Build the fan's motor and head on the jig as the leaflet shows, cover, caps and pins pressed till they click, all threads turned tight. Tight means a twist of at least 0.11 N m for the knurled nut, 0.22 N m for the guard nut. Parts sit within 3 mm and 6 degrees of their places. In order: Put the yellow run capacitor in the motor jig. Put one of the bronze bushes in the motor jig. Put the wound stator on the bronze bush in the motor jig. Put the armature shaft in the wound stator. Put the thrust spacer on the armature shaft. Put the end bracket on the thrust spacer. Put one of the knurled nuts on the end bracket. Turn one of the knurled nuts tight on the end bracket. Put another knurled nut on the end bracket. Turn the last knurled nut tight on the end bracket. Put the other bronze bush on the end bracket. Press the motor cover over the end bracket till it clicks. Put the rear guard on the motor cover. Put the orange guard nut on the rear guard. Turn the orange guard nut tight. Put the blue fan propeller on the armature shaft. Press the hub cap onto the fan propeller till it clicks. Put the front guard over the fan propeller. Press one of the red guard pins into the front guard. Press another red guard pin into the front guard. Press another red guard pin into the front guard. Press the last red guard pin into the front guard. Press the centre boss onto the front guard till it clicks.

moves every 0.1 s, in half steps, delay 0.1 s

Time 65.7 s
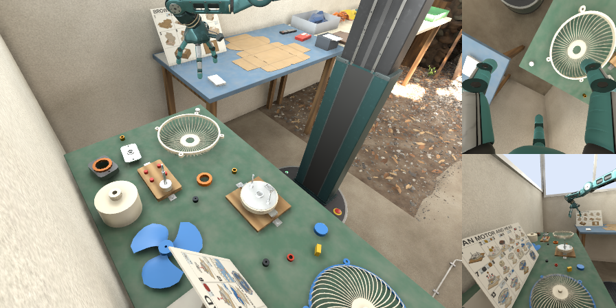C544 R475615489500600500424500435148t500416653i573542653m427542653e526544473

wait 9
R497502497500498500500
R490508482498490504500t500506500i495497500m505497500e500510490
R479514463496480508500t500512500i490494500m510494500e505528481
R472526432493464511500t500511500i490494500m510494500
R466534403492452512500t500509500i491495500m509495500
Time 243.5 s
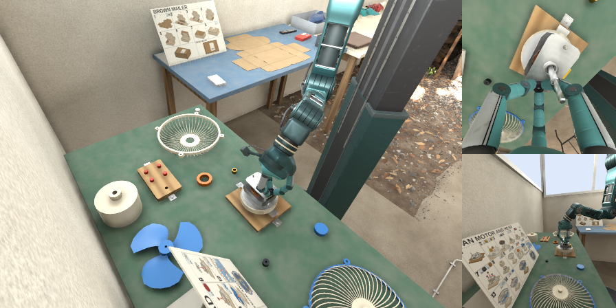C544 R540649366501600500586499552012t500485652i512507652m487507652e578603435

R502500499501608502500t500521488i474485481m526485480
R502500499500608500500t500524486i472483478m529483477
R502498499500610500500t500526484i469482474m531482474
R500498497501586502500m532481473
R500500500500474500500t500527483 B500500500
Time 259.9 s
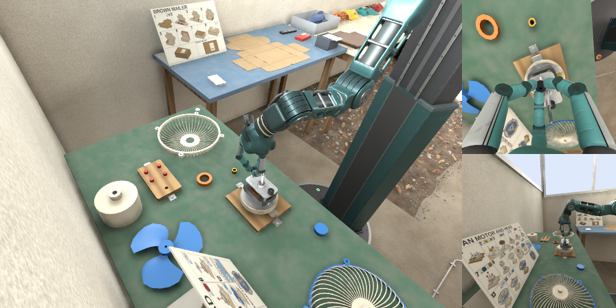C544 R527644380500600500598500478012t500488652i515509652m489507652e595594416

R502512499i489492494m511495495
R500512500i489492494m511495495
R500512500i489492494m511495494
R500510500i489492494m511495494
R500510500i489492494m511495494
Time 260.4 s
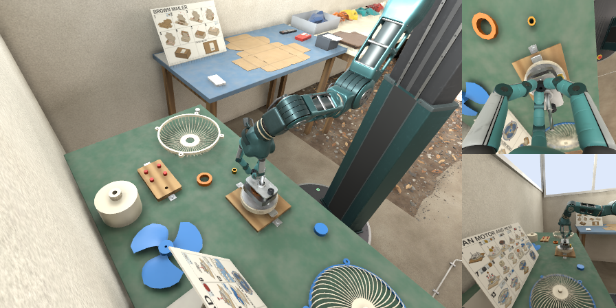C544 R527647380500600500598500478012t500488652i515509652m489507652e596594416

R500512500i489492494m511495494
R500512500i489492494m511495494
R500510500i489492494m511495494
R500506500i489492494m511495494
Ri489492494m510495494
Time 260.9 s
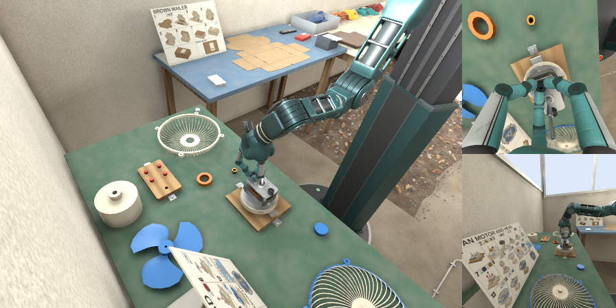C544 R527649380500600500598500478012t500488652i516509652m489506652e596594416

Ri489492494m510496495
Ri489492494m510495495
R500502500498506501500i489492494m511495495
R500502500500544500500i489492494m511495495
R498504501499592498500i489492494m511495495
R500504503500620500500i489492494m511495494
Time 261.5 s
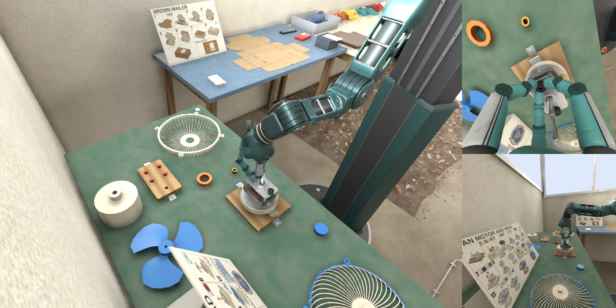C544 R527649380500600499586499450012t500488652i516509652m489506652e593592413

R500502503502626499500i489492494m510496494
R500502503502626499500i489492494m510496494
R501502504502622499500i489492494m510496494
R501502504502582499500i489492494m510496495
R501502502502534499500i489492494m510496495
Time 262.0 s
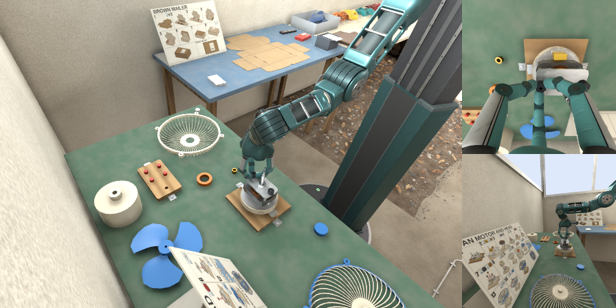C544 R527649381500600500504500400012t500488652i516509652m489507652e579579403

Ri489492494m510495495
R500502500i489492494m510495495
Ri489492494m510495495
Rt500506497i491493495m508496496
Rt500502499i497497499m503499499
Rt500499500i501500500m499500500
Rt500499500
Rt500498500i501501500m498501500
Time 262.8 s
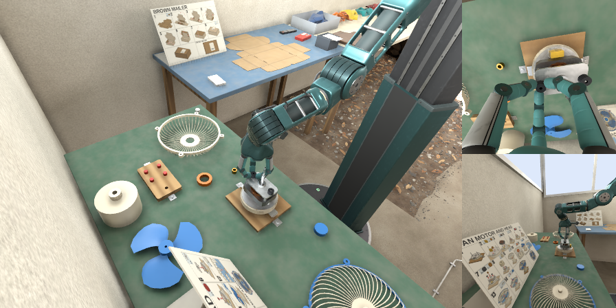C544 R527649381500600500501500400015t500486652i517510652m487507652e578578403

Rt500498500i502501500m498501500
Rt500495500i504502500m496502500
Rt500496500
Rt500496500i501501500m497502500
Rt500497500i499499500
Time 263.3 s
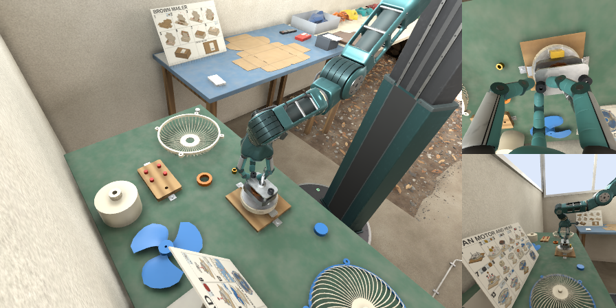C544 R527649381500600500501500400025t500481652i520512652m483510652e578578403

R500498500i498499500
R503484497i498499500
R505470496
R505474496
hold
hold
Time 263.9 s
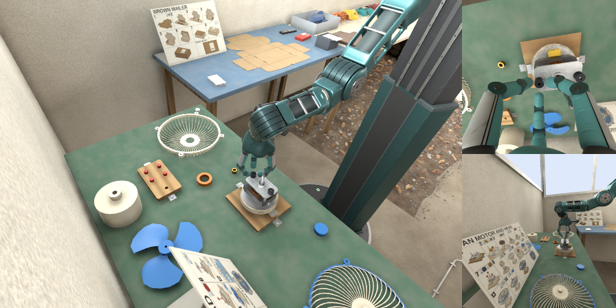C544 R528645381500600500501500400025t500479652i518510652m482510652e579580403

hold
R499500498500452500500t500502500i498499500m502499500
R499500498499402498500t500505500i496498500m504498500
R503500500500376500500
R501498502498374501500t500505500i496498500m504498500
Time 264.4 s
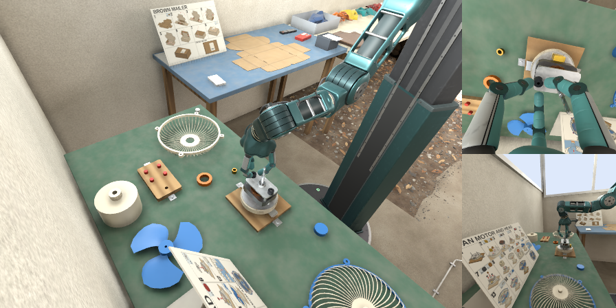C544 R527645380501600500553499415018t500483652i515509652m485509652e587587408

R503500503498374501500t500505500i496498500m504498500
R500500503500382503500t500505500i496498500m504498500
R498500501500424503500t500505500i496497500m504498500
R498500501501470502500t500505500i495497500m504497500
R501510502t500505500i495497500m504497500
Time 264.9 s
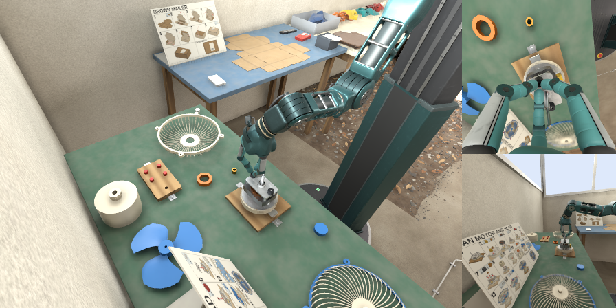C544 R527645381500600500598500478005t500490652i510506653m490506653e596594417

R504518502500508500500t500505500i495497500m504497500
R504520502499550498500i495497500m505497500
R506522501499596498500t500505498i494496497m506496497
R506524501500622497500t500511494i486492491m514492491
R503522500502628496500t500517490i480488485m521488485
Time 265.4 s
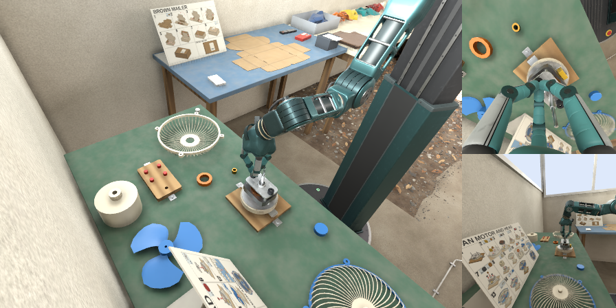C544 R528646381499600498572500431000t500493653i507504653m493504653e591590411

R502516499503630495500i479488486
R502508499502612496500
R500500497502528499500t500514493i483490489m516490489
R499492498502438499500t500510495i489493493m511494493
R499492498500386500500t500509496i489494494m510494494
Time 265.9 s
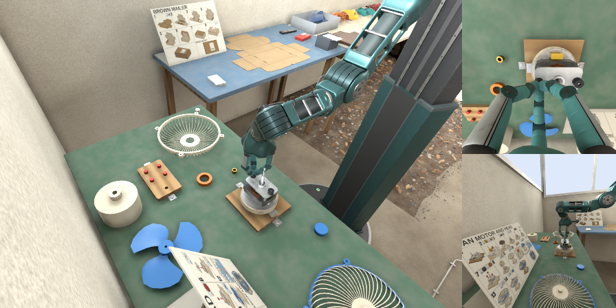C544 R527645380500600499534499406000t500494653i506504653m494504652e584584406

R501494502500374500500t500510495i488493493m512493493
R505506503500374500500t500511494i487492492m513493492
R504514505501390502500t500512494i486492491m514492491
R501520504500474503500t500513493i485491490m515491490
R503522503500566500500i484491489m516491489
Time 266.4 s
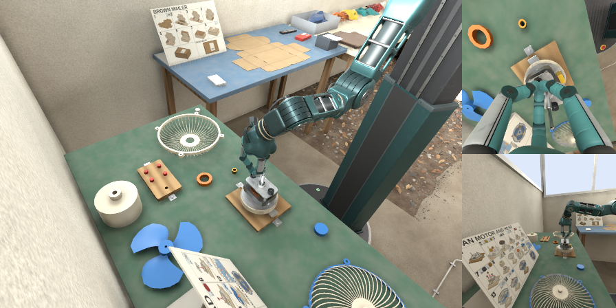C544 R528646381500600500593500464000t500494653i506504653m494504653e595594415

R501522502500616497500t500514492i483490488m517490488
R501522502502628496500t500515492i482489488m518490488
R501514502502630496500t500515491i481489487m519489487
R500508503503614497500t500516491i480488486m520489486
R498500501503530497500
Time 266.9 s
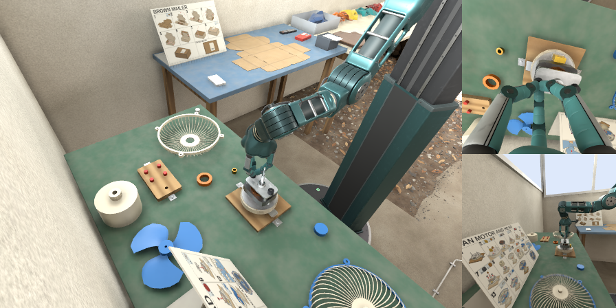C544 R528646380500600499517499401000t500494652i506504652m494504652e582582404

R498492501502438499500
R501492502500388500500i481489487m519489487
R504494505500376500500i480489487
R504506505500374500500i480489486m520489486
R501516502500390503500
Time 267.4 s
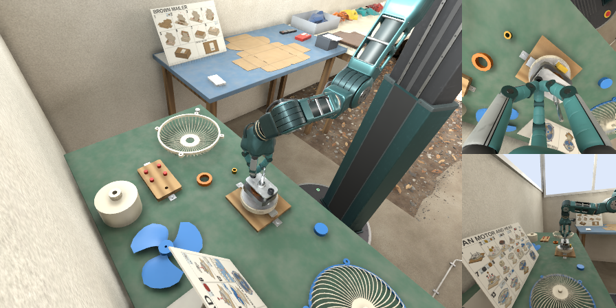C544 R528645381501600500585499447000t500494653i506503653m494504652e593592413

R501520502500474503500
R504522502500564500500
R503522500500616497500
R503522500502628496500
R501518502502630496500
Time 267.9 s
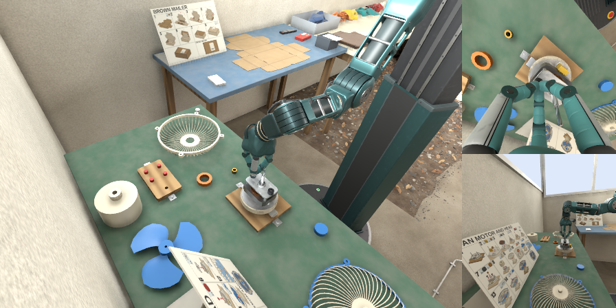C544 R528646381499600499555499416000t500494652i506503652m494504652e588587408

R501514502502620496500
R500514503503580497500
hold
R503514503502508499500
hold
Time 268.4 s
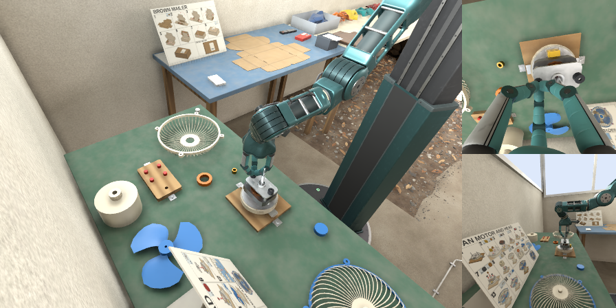C544 R528646380499600499501499400000t500494652i506503652m494504652e579579403

hold
R498502501502452499500
R498494501502402499500
R498492501500378500500
R501494502500376500500
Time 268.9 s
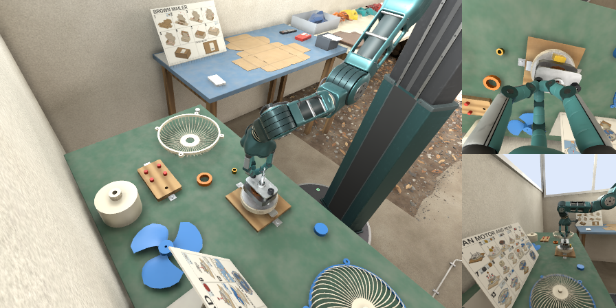C544 R527645380501600499554499416000t500494653i506503652m494504652e587587408

R503506503501374502500
R503514503500390503500
R503520503500474503500
R504522502500566500500
R504522502500616497500
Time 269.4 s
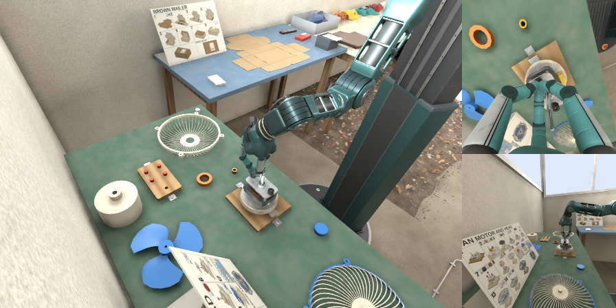C544 R528646381499600499586500448000t500494652i506503652m494504652e594592413

R503522500502628496500
R503516500502630496500
R500508500502614496500
R500500500502530496500
R499492498502438499500
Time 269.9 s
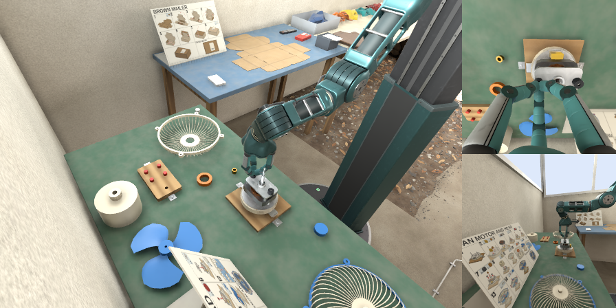C544 R527646380500600499524499403000t500494653i506503652m494504652e582582404

R500492500500386500500
R503496503501376502500
R504506505501374502500
R503514503501390502500
R501520504500474500500
